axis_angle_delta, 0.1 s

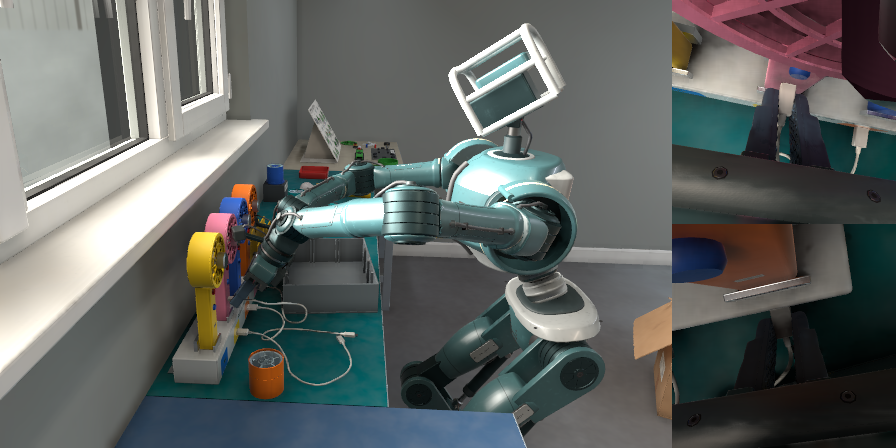R 593 -30 32, 37 -1 -93, -3 -100 0, 15. L 614 186 101, 59 -2 -81, -3 -100 0, 11. Base. Camera 404 1183 631, 1 -94 -34, -100 -2 2

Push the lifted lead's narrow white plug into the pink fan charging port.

right position: -0.1 -0.1 0.0; rotation: -0.68 0.72 -0.17 0.3; gripper: 0.0
left position: 1.3 0.0 0.1; rotation: -0.06 -1.00 0.07 1.0; gripper: 0.0
